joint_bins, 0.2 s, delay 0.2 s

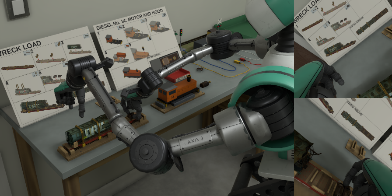R joints 83 25 -90 93 38 -88 95, 571 -59 30, 1 -1 -100, 91 -42 1, 14, tips 17 26 107, 18 65 108, 6 45 63, -10 43 56, -22 41 51. L joints 68 25 -36 77 47 -81 4, 663 147 155, 0 0 -100, -91 41 1, 33, tips 15 -13 124, 15 -79 125, 6 -43 74, -10 -40 66, -22 -40 59. Torso joints 219. Base. Camera -11 977 786, 39 -78 -50, -90 -43 -2

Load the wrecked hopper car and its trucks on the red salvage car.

128 128 128 128 128 128 128 51 128 125 128 128 130 128 128 128 128 128 128 128 128 128 128 128 128 128 128 128 128 128 87 128 128 128 128 128 128 128 128 128 128 128 128 128 128 128 128 128 128 128
